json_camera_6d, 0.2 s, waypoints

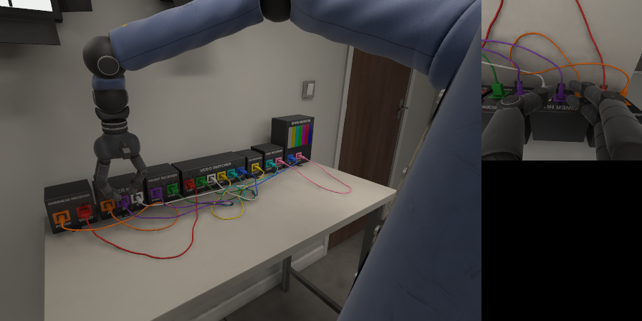R -333 85 739, -6 91 41, -82 19 -55, 21, tips 0 -23 177, 15 21 178, -15 21 178. Base. Camera 423, 0 -95 -33
{"arm": {"position": [-0.333, 0.085, 0.739], "rotation": [0.574, 0.369, -0.731, -0.816, 0.187, -0.546], "gripper": 0.021, "thumb": [0.000, -0.023, 0.177], "index": [0.015, 0.021, 0.178], "middle": [-0.015, 0.021, 0.178]}, "base": [0.000, 0.000, 0.000]}

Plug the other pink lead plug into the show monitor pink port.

{"arm": {"position": [-0.336, 0.093, 0.746], "rotation": [0.573, 0.371, -0.730, -0.817, 0.186, -0.546], "gripper": 0.021, "thumb": [0.000, -0.023, 0.177], "index": [0.015, 0.022, 0.179], "middle": [-0.015, 0.021, 0.178]}, "base": [0.000, 0.000, 0.000]}
